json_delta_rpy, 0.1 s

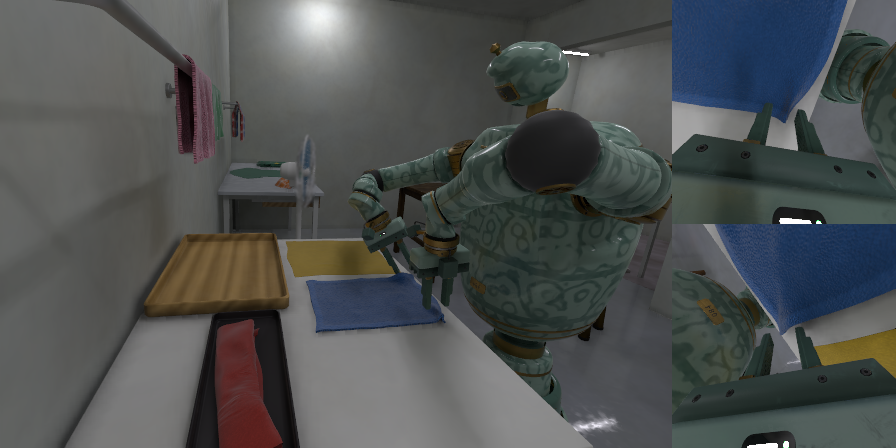R 301 -120 40, -50 26 -83, 74 -37 -56, 32. L 313 83 42, -9 -6 -99, -100 -1 10, 32. Base. Camera 693 702 386, -23 -94 -26, -97 22 6

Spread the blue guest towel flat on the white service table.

{"right": {"position": {"x": 0.7, "y": 1.7, "z": 4.7}, "rotation": {"roll": -0.7, "pitch": -2.8, "yaw": 1.9}}, "left": {"position": {"x": -1.0, "y": -1.1, "z": 3.6}, "rotation": {"roll": 0.2, "pitch": -0.6, "yaw": 0.0}}}
